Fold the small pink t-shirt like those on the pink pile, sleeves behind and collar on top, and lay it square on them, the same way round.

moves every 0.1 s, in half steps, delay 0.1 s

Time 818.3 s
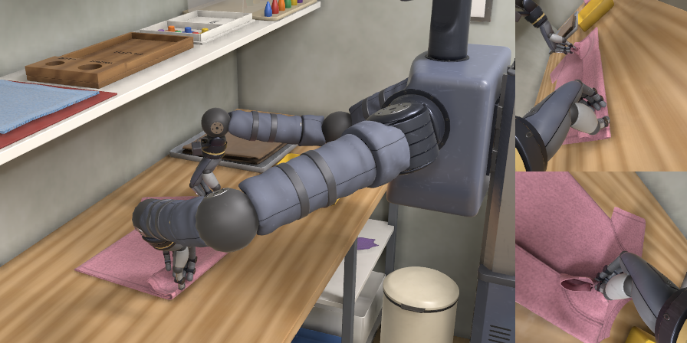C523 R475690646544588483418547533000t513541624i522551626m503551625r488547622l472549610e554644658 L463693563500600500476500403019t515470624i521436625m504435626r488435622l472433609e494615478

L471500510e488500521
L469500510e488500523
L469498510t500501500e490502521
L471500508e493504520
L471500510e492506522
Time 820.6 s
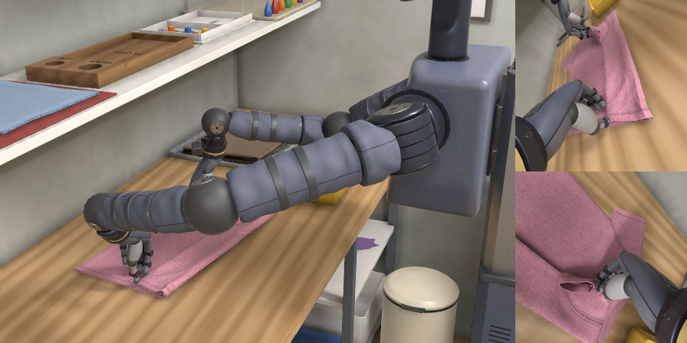C523 R475690646544588483418547533000t513541624i522551626m503551625r488547622l472549610e554644658 L439693570500600500476500403020t515471624i521436625m504435626r488435622l472433609e486619499

L508500497
L513500493
L519500493502502500500
L523500492
L525500490500502500500
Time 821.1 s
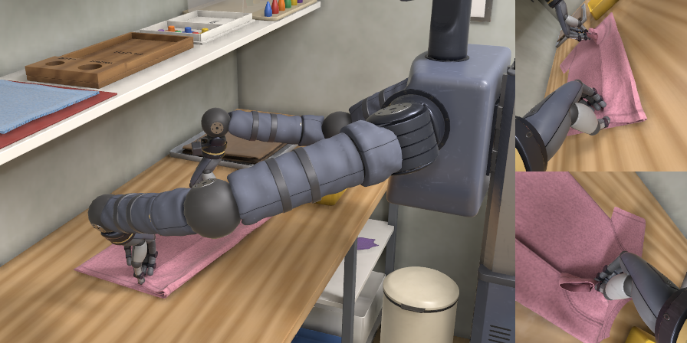C523 R475690646544588483418547533000t513541624i522551626m503551625r488547622l472549610e554644658 L442693569500600500476500403020t515471624i521436625m504435626r488435622l472433609e487619496

L527500490500504500500
L529500490
L527500490500502498500
L527500490500502498500
L527500490500504500500
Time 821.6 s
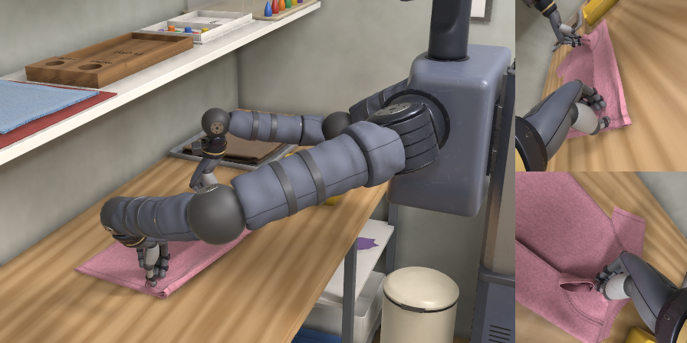C523 R475690646544588483418547533000t513541624i522551626m503551625r488547622l472549610e554644657 L449693566500600501473501404020t515471624i521436625m504435626r488435622l472433609e489619490

L527500490500504500500e505490480
L523500490
L519500493500502500500
L514500495
L510500497
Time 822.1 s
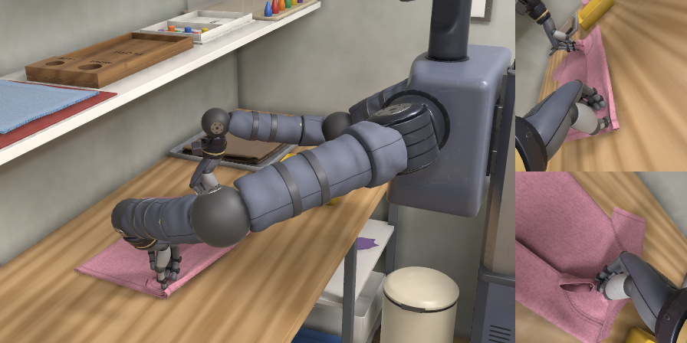C523 R475690646544588483418547533000t513541624i522551626m503551625r488547622l472549610e554644658 L455693564500600501471501404020t515471624i521436625m504435626r488435622l472433609e491617485

L506500498
hold
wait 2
L504500498500502500500
L506500496
L510500495
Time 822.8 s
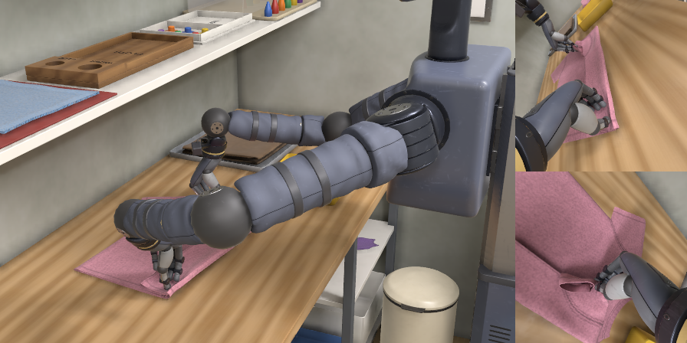C523 R475690646544588483418547533000t513541624i522551626m503551625r488547622l472549610e554644658 L457694563500600501470501404020t515471624i521436625m504435626r488435622l472433609e491617483

L515500493
L517500491
L517500493498502500500
L512500495
L508500497
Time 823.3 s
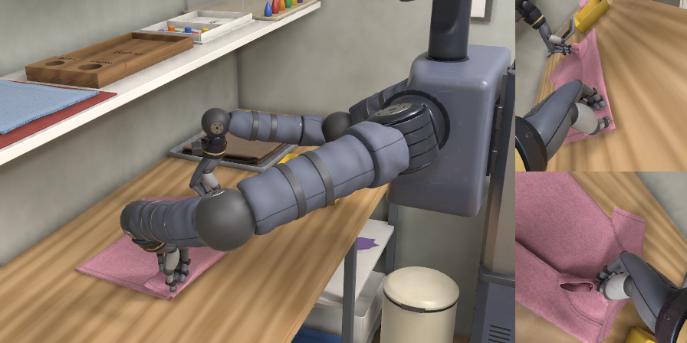C523 R475690646544588483418547533000t513541624i522551626m503551625r488547622l472549610e554644658 L460694562500600500470500405020t515471624i521436625m504435626r488435622l472433609e493616481

hold
hold
hold
R502498500502500504500t506533482i497480490m502492495r500502500l500503500 L500480500500496500500t500509500i500491500m500492500r500492500l500491500
R504498498503500510500t504512494i499499499m501505499r500508500l498511501 L498460502502492500500t500511500i500489500m500489500r500489500l500489500
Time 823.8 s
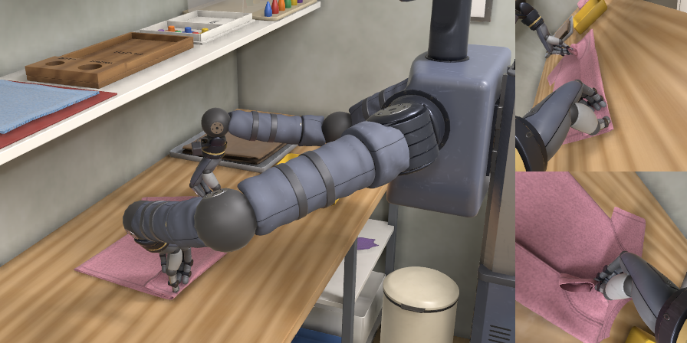C523 R475690646543589483418546533000t513541624i522551626m503551625r488547622l472549610e554644658 L461693561500600499470500405021t515471624i521436625m504435626r488434622l472433609e493616480

R506498496507502519500t502486500i499517500m501515500r499524500l499523501 L494452504502482500500
R508496497510502523500t502476501i499521500m500518500r499525500l501520500 L491456507500474500500e503472486
R508498495510502525500t502472501i499520499m500515500r500517499l501513499 L485462509500470500500r500499500
R508498495510502527500t500486500m500511500r501508499l502508499 L477468512500468500500
R508498495510502527500t500497500r501503500l501506499 L473478514500466498500
